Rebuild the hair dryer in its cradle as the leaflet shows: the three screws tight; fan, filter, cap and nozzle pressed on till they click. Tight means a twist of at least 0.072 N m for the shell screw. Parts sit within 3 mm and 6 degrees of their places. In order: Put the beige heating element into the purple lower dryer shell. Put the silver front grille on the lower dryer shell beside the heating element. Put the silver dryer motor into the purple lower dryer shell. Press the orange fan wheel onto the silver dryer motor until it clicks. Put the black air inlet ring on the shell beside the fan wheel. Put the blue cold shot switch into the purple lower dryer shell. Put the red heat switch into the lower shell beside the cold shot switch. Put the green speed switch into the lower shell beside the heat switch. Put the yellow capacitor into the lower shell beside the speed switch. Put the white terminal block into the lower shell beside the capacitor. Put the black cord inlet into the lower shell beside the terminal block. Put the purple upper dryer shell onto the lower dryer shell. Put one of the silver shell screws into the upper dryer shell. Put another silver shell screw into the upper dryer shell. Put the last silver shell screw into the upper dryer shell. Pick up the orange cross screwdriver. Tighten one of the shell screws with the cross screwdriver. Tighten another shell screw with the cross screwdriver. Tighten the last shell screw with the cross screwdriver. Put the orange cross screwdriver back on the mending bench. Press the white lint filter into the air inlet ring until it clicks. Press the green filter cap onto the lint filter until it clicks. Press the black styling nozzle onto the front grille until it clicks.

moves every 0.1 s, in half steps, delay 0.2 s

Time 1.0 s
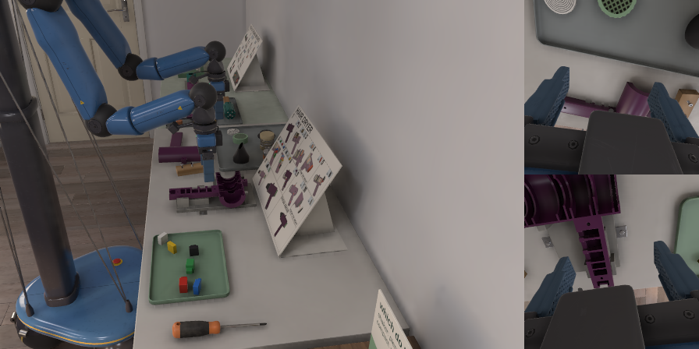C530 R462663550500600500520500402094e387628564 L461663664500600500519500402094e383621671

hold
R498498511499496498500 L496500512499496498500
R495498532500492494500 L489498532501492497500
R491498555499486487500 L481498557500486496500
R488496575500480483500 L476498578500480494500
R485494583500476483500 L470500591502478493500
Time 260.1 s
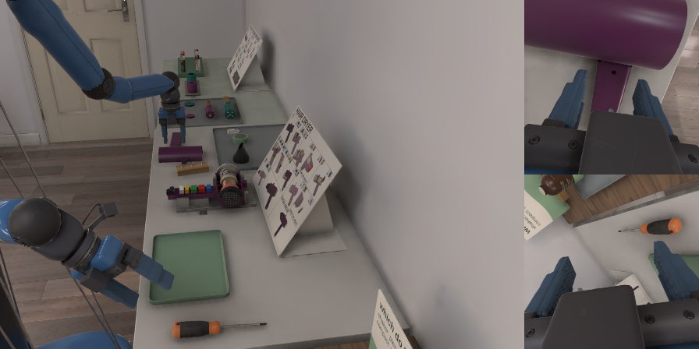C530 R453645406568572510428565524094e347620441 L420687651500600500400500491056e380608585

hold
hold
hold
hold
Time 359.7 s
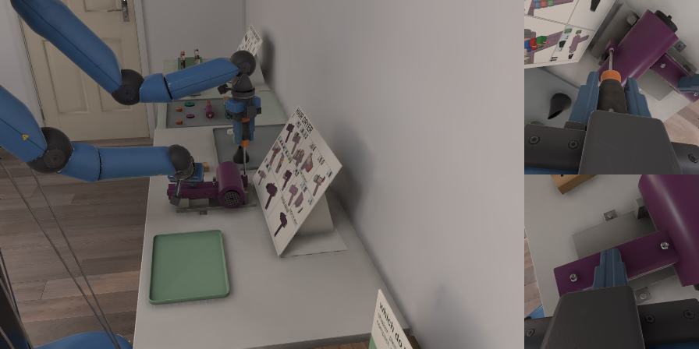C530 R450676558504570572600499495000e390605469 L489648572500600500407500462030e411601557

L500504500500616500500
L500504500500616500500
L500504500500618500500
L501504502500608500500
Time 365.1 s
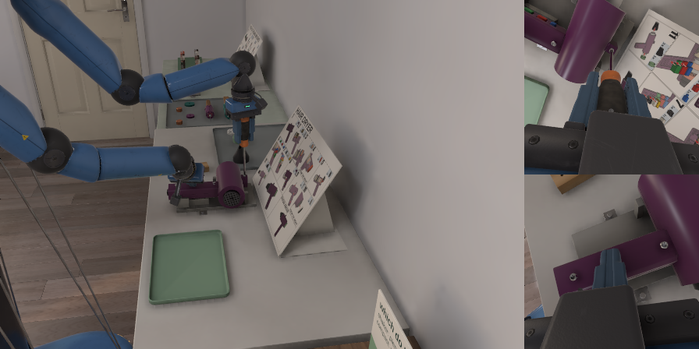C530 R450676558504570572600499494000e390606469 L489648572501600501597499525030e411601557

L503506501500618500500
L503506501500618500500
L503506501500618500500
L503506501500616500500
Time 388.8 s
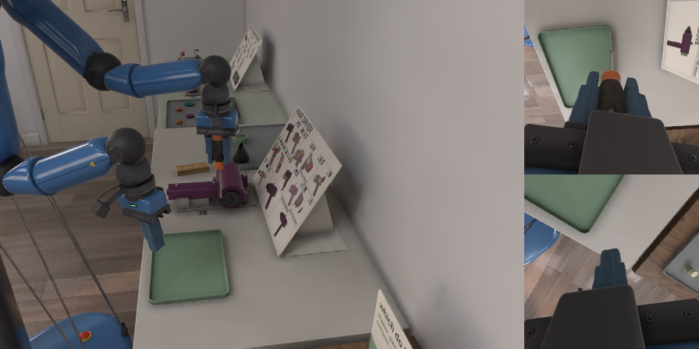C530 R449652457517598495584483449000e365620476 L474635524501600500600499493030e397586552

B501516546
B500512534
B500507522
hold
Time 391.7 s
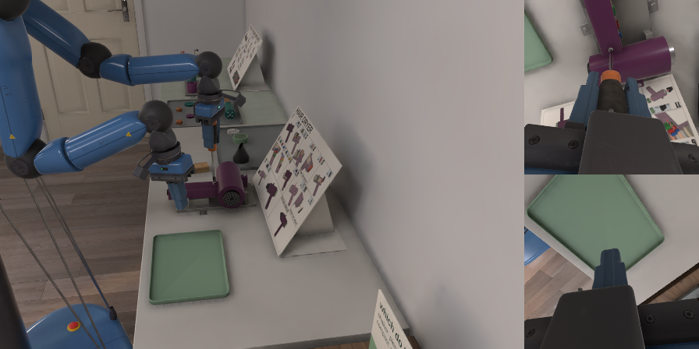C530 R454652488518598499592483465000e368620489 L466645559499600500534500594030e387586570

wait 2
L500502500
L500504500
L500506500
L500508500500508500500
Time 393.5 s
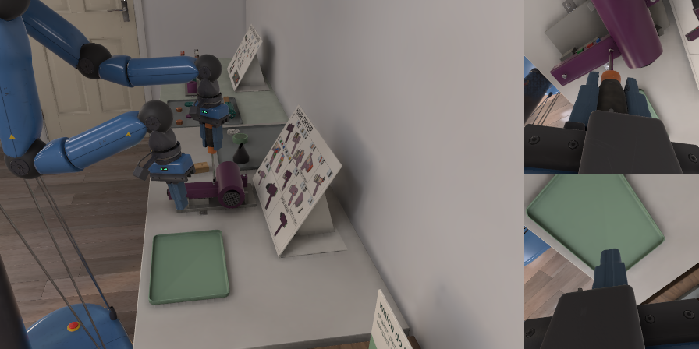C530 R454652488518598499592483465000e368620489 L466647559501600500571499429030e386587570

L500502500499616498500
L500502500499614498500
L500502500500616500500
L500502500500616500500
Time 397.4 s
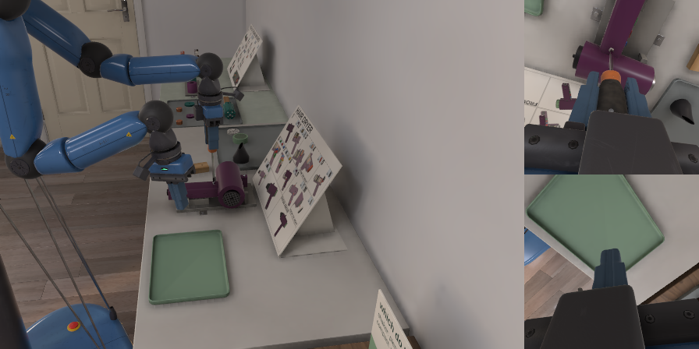C530 R454652488517598499592483465000e368620489 L466646559498600499451500587030e387586570

L500498500500386500500
L500500500501384502500
L500500500501384502500
L502498499500384500500
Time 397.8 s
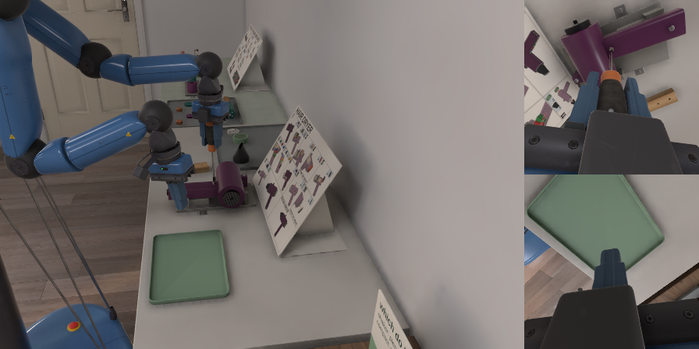C530 R454652488518598499592483465000e368620489 L466646559500600499402500518030e387586570

L500498500500384500500
L500498500500386500500
L500500500500386500500
L500500500498384501500
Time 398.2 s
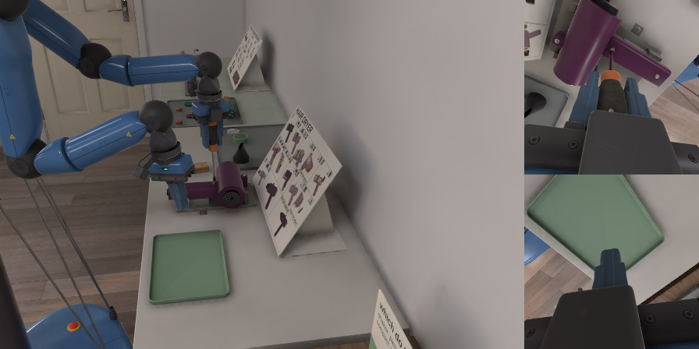C530 R454652488518598499592483465000e368620489 L466646559501600499424500435030e386587570

L500498500498384501500
L501498502501384502500
L500498500501384502500
L500498500500384500500
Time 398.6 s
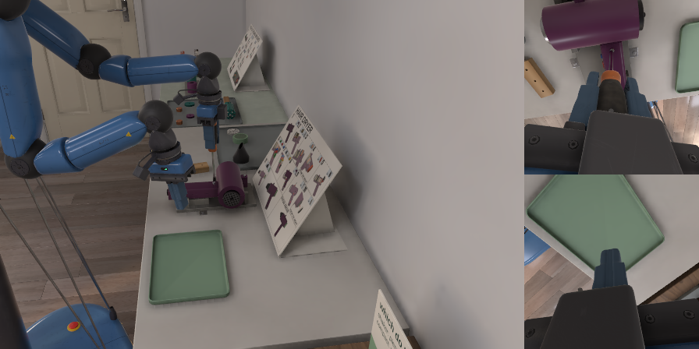C530 R454652488518598499592483465000e368620489 L466646559501600500501499400030e386587570

L498500501500384500500
L498500501500384500500
L498498501500386500500
L498498501500386500500
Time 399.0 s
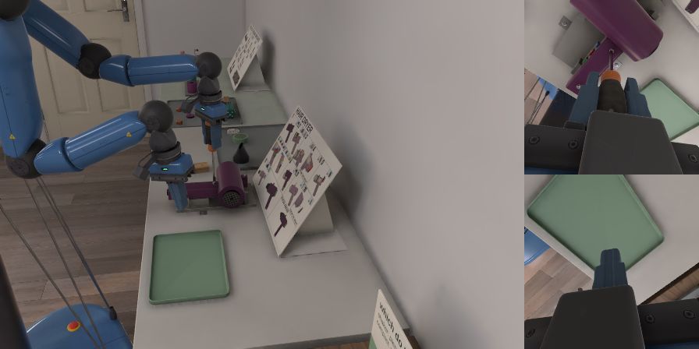C530 R454652488518598499592483465000e368620489 L466646559501600501578500438030e386587570

L498502501500384500500
L500504500500392500500
L500508500500432500500
L500510500500484500500
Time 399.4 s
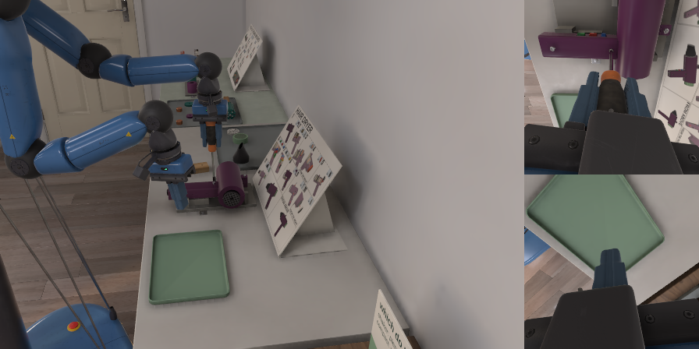C530 R454652488518598499592483465000e368620489 L466646559500600501598500520030e387586570

L498508501500546500500
L500508500500594500500
L500508500500616500500
L500508500500620500500
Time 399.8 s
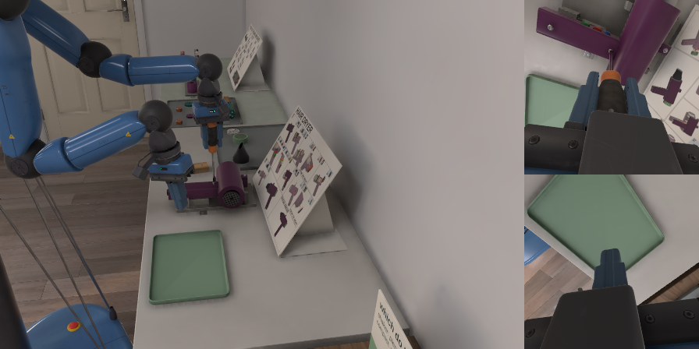C530 R454652488518598499592483465000e368620489 L466646559501600501599499515030e387586570

L498508501500618500500
L498508501500620500500
L498508501500620500500
L498508501500618500500
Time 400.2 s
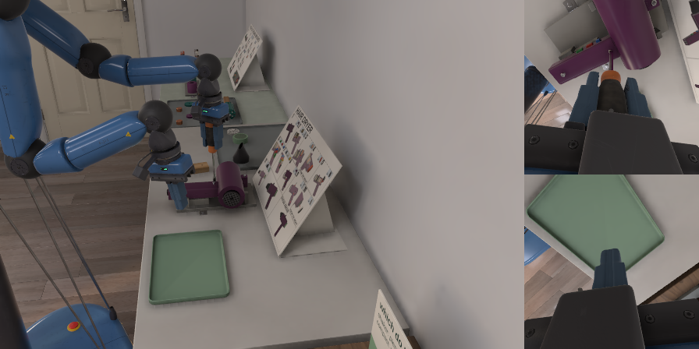C530 R454652488518598499592483465000e368620489 L466647559502600500574499432030e386587570

L498508501501618502500
L498508501503620501500
L498508501502620499500
L498506501499618498500
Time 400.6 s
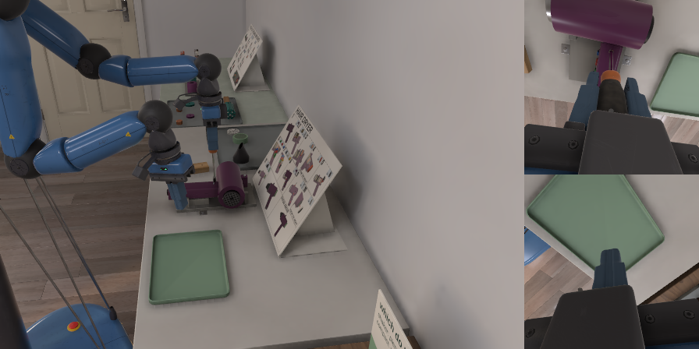C530 R454652488518598499592483465000e368620489 L466647559501600499494499400030e386587570

L498506501499618498500
L498506501499618498500
L500506500500618500500
L500506500500618500500
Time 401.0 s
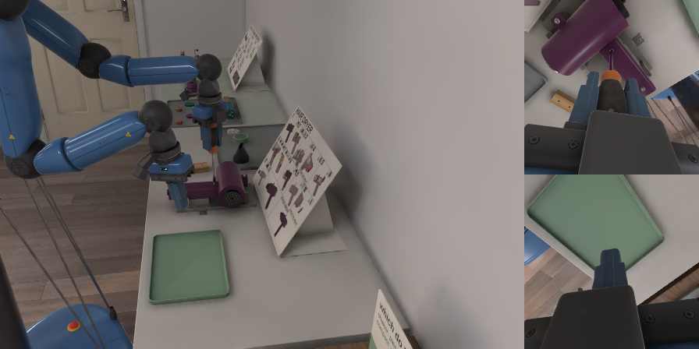C530 R454652488518598499592483465000e368620489 L466647559501600499418500442030e386587570

L498506501500618500500
L498504501499618498500
L498504501499618498500
L498504501500618500500
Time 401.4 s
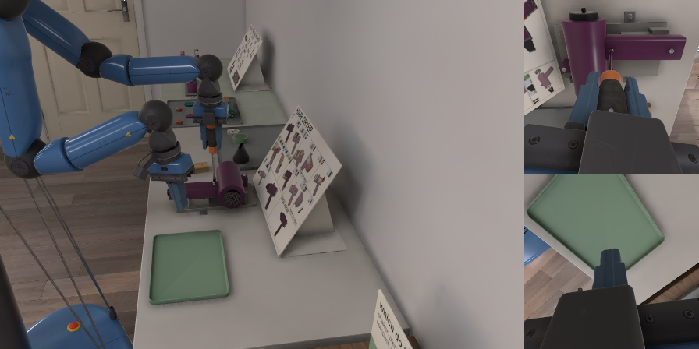C530 R454652488518598499592483465000e368620489 L466647559499600499404500527030e387586570

L498504501500618500500
L498504501500610500500
L498504501500568500500
L498504501500524500500
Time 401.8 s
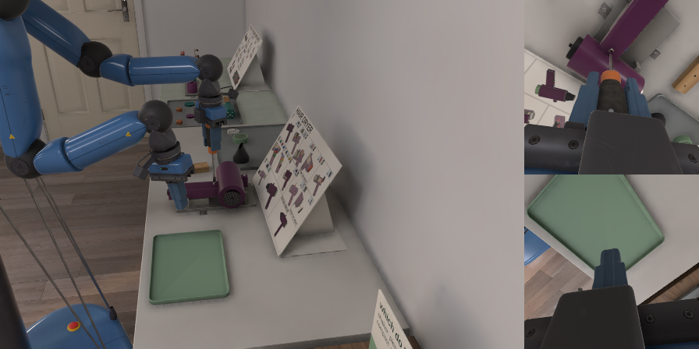C530 R454652488518598499592483465000e368620489 L466647559499600500460500592030e387586570

hold
hold
hold
hold
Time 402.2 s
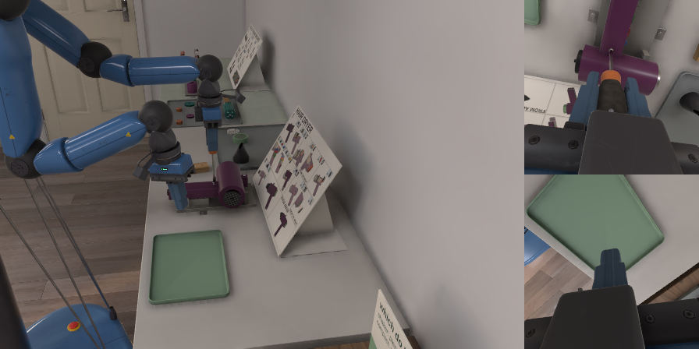C530 R454652488518598499592483465000e368620489 L466647559499600500479500598030e387586570

hold
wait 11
L500496500498496501500
L500490500498482501500
L500488500499444503500
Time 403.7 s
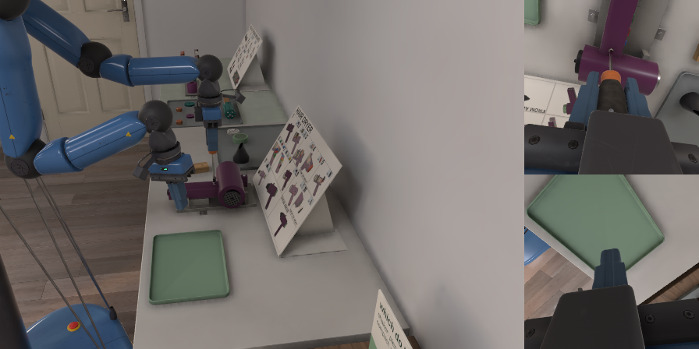C530 R454652488518598499592483465000e368620489 L466647559499600500478500597030e387586570

L500494500501404502500
L500498500500388500500
L499498498500386500500
L500498500501384502500
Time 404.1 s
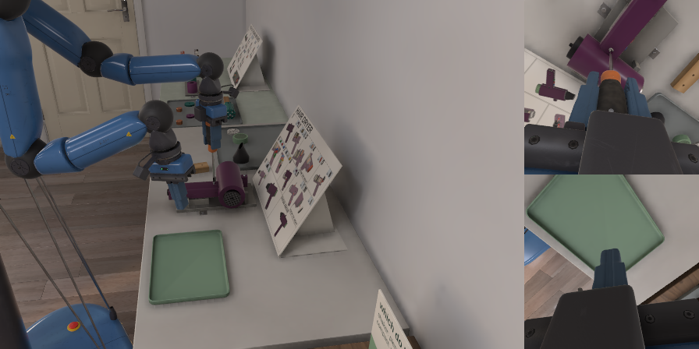C530 R454652488518598499592483465000e368620489 L466646559499600499425500566030e387586570

L500498500501384502500
L500498500500384500500
L500500500500384500500
L500500500500386500500
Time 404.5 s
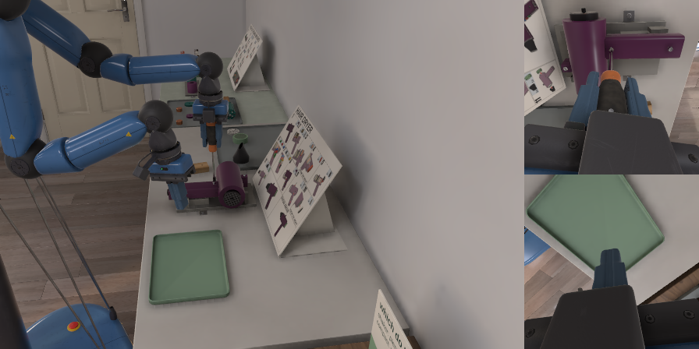C530 R454652488518598499592483465000e368620489 L466646559500600499401500484030e387587570

L500500500501386502500
L500500500501384502500
L500498500500384500500
L500498500500384500500
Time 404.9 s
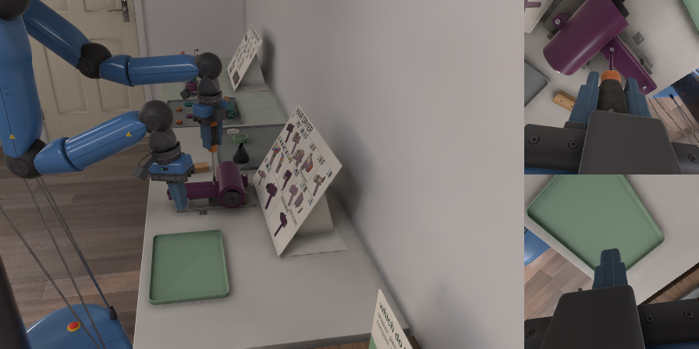C530 R454652488518598499592483465000e368620489 L466646559500600499449500414030e386587570

L500498500498384501500
L500498500500384500500
L499500503500384500500
L498500501500386500500
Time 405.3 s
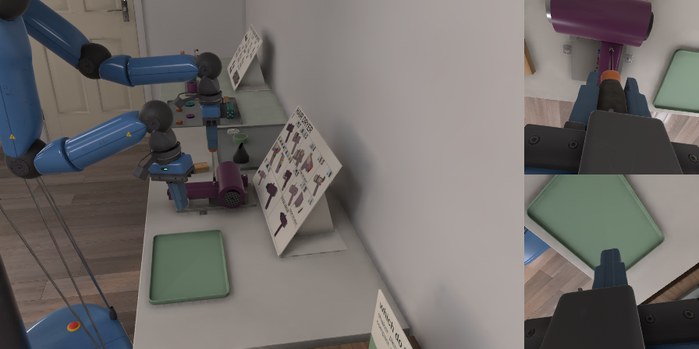C530 R454652488518598499592483465000e368620489 L466646559501600500534500406030e386587570

L498500501500386500500
L500498500500384500500
L500498500500384500500
L498500501500384500500
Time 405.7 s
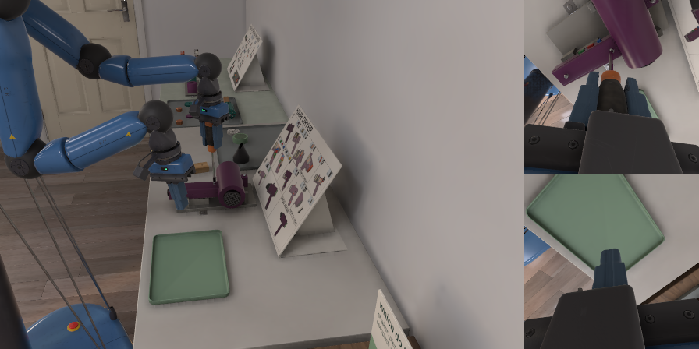C530 R454652488518598499592483465000e368620489 L466646560501600501594500466030e386587570

L498504501498392501500
L498508501500434500500
L500510500500484500500
L500508500500546500500
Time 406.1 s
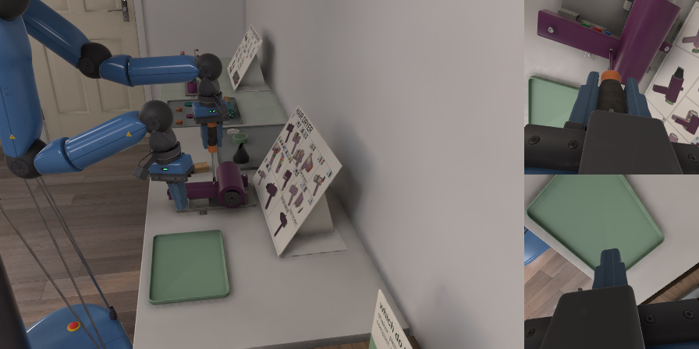C530 R454652488518598499592483465000e368620489 L466647560500600501593500537030e387586570

L498508501500594500500
L501504502502614499500
L501504502502618499500
L500504500500618500500
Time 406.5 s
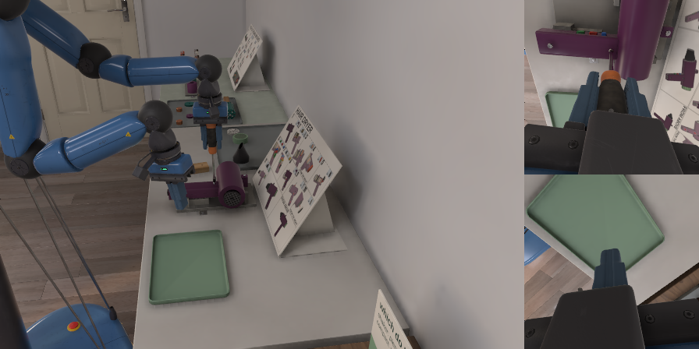C530 R454652488518598499592483465000e368620489 L466647559501600501598499481030e386587570

L500504500500618500500
L500504500502618499500
L498504501502618499500
L498504501500618500500
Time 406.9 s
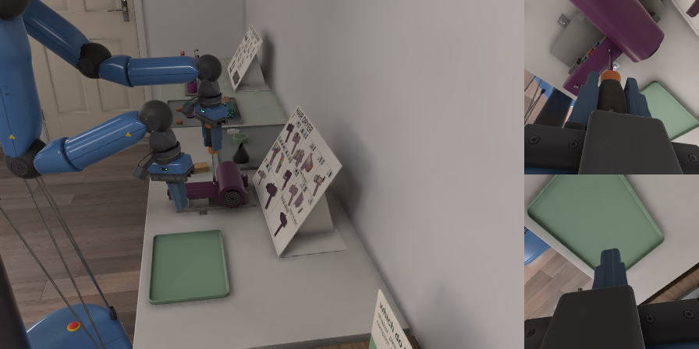C530 R454652488518598499592483465000e368620489 L466647559501600500547499412030e386587570

L500504500500618500500
L500504500500618500500
L498504501499618498500
L498504501499618498500
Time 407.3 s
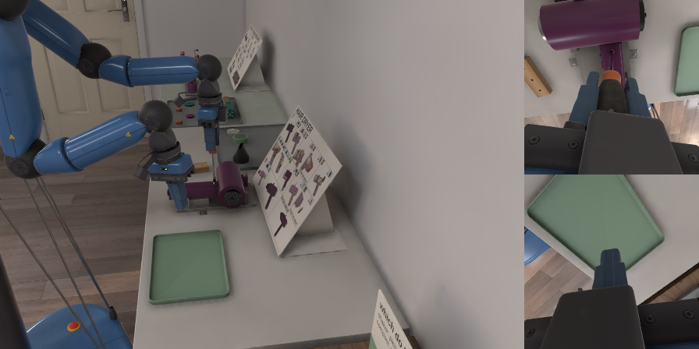C530 R454652488518598499592483465000e368620489 L466647559501600499461500408030e387586570

L497504499500618500500
L499504498500618500500
L497504499500618500500
L498504501499618498500
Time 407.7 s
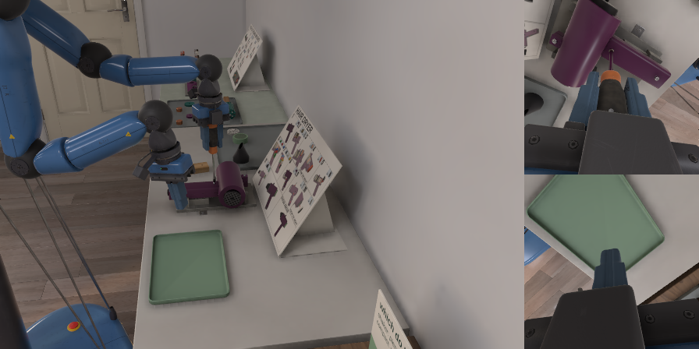C530 R454652488518598499592483465000e368620489 L466647559500600499404500472030e387586570

L498504501500618500500
L498504501500618500500
L498504501500618500500
L498504501500618500500
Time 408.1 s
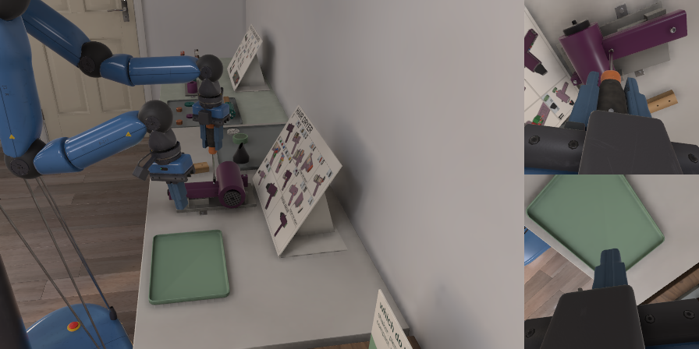C530 R454652488518598499592483465000e368620489 L466647559499600499418500557030e387586570

L498504501500610500500
L498504501500568500500
L498504501498524501500
hold
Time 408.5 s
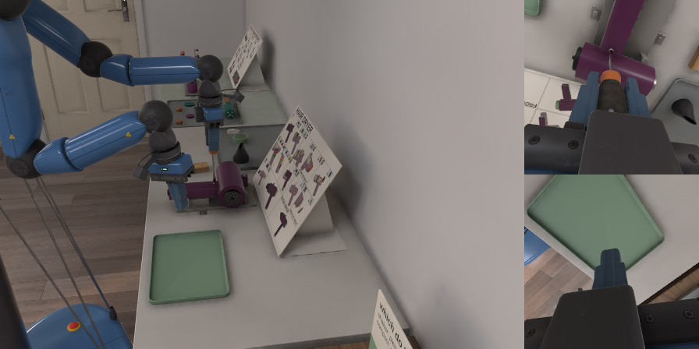C530 R454652487518598499592483465000e368620489 L466647559499600501477499597030e387586570

hold
hold
hold
hold
hold
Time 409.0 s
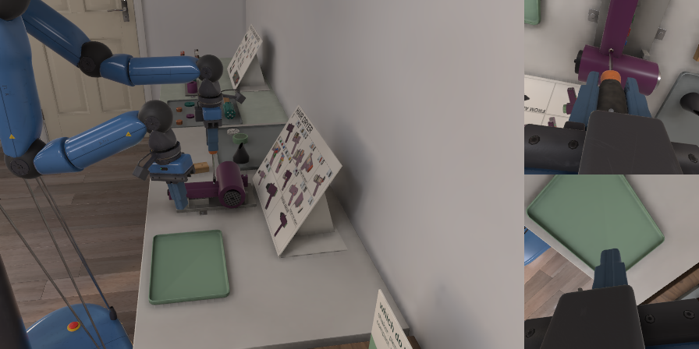C530 R454652488518598499592483465000e368620489 L466647559499600500479500598030e387586570

hold
hold
hold
hold
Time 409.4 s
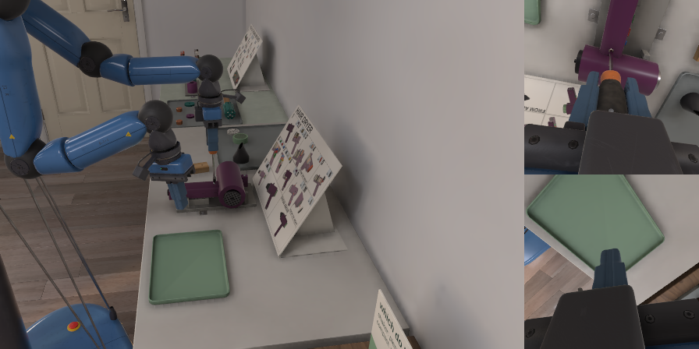C530 R454652488518598499592483465000e368620489 L466647559499600500479500598030e387586570

hold
hold
hold
hold
hold
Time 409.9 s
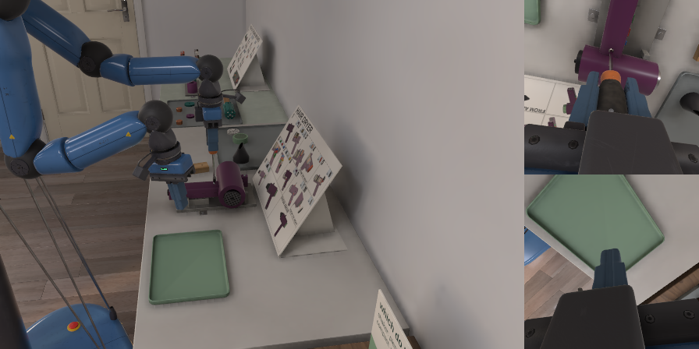C530 R454652488518598499592483465000e368620489 L466647559499600500479500598030e387586570

hold
L498498501500494500500
L500490500500482500500
L500490500499444503500
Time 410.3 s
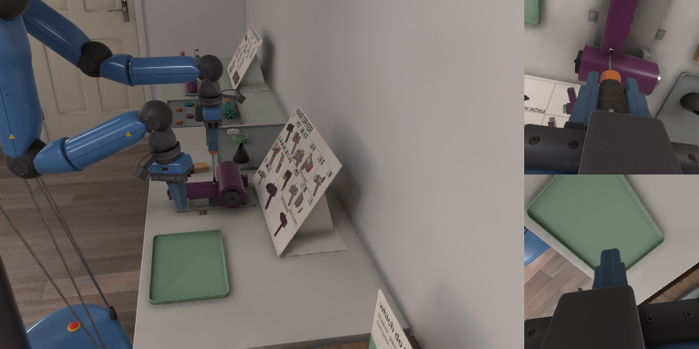C530 R454652488518598499592483465000e368620489 L466647559499600500477500597030e387586570

L500494500499406503500
L500498500501388502500
L500496500500384500500
L499498498500384500500
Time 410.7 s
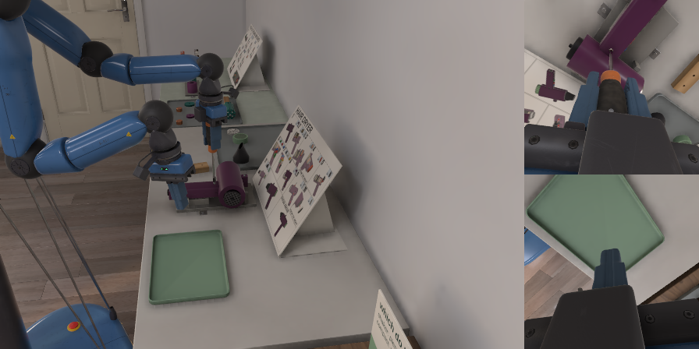C530 R454652488518598499592483465000e368620489 L466646559498600499425500566030e387585570

L500500500501386502500
L502500499501386502500
L502498499500384500500
L500498500500384500500
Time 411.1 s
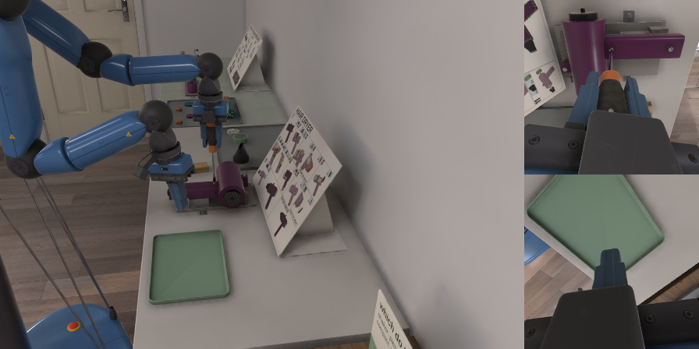C530 R454652488518598499592483465000e368620489 L466646559500600498401499485030e387586570

L498500501501384502500
L500500500501386502500
L500498500500384500500
L500498500500384500500
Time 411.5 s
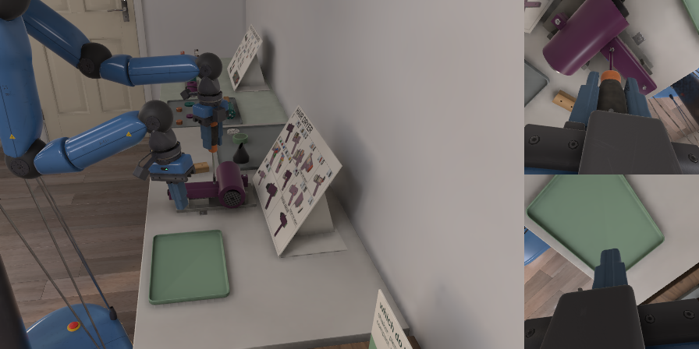C530 R454652488518598499592483465000e368620489 L466646559500600499449500414030e387587570

L500500500498384501500
L500498500500384500500
L499498503500384500500
L498500501500386500500
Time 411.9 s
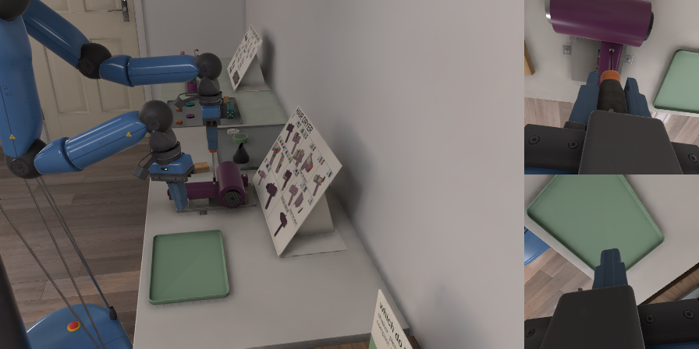C530 R454652488518598499592483465000e368620489 L466646559501600500534500406030e386587570

L498500501500384500500
L500498500500384500500
L500498500498384501500
L500500500498386501500
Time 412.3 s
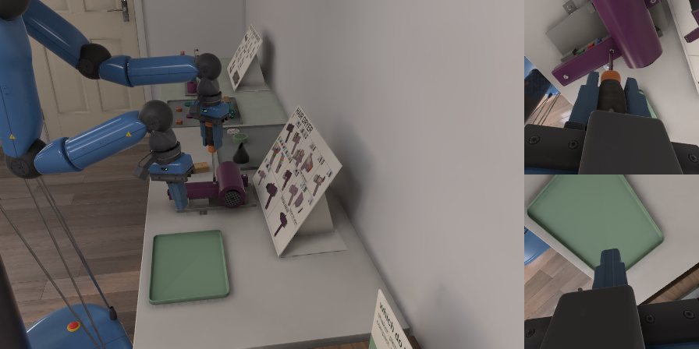C530 R454652488518598499592483465000e368620489 L466646560501600501594499467030e386587570

L498504501500392500500
L498508501500432500500
L498510501500486500500
L500508500502546499500
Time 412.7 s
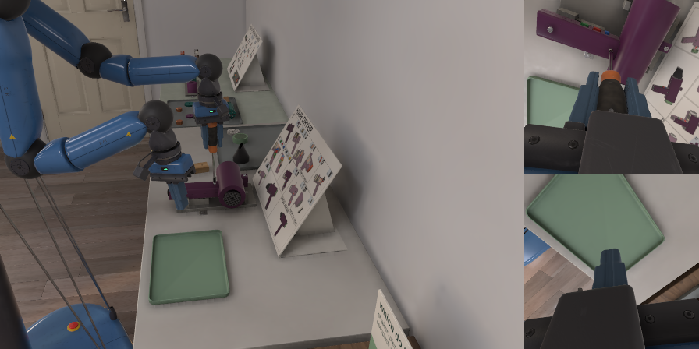C530 R454652488518598499592483465000e368620489 L466647560500600501593500538030e387586570

L500506500502594499500
L501506502500614500500
L501506502500618500500
L500506500500620500500
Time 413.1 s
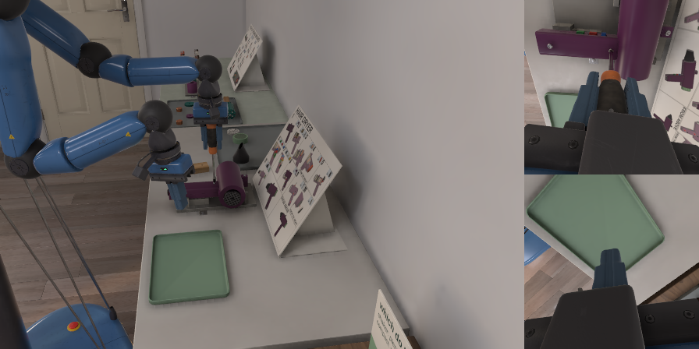C530 R454652487518598499592483465000e368620489 L466647559501600501598499482030e387586570

L500506500500620500500
L498506501499618498500
L498506501499618498500
L500506500499620498500
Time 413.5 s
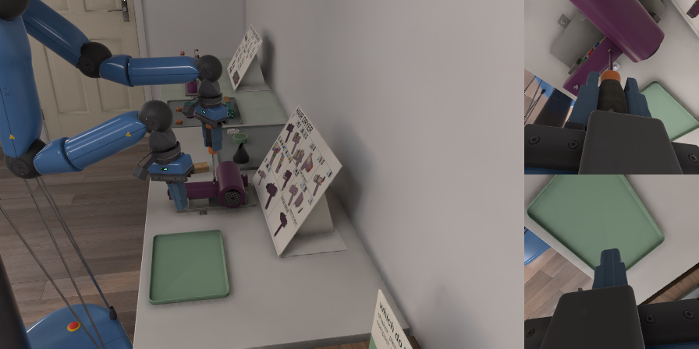C530 R454652488518598499592483465000e368620489 L466648559501600500548499412030e386587570

L500506500500618500500
L500506500502618499500
L500506500501620497500
L498506501499620498500
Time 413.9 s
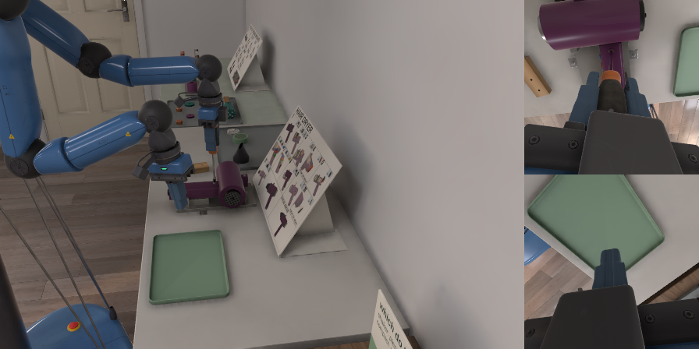C530 R454652488518598499592483465000e368620489 L466648559501600499462499407030e387586570

L498506501499618498500
L498506501500618500500
L498506501500618500500
L498506501500618500500
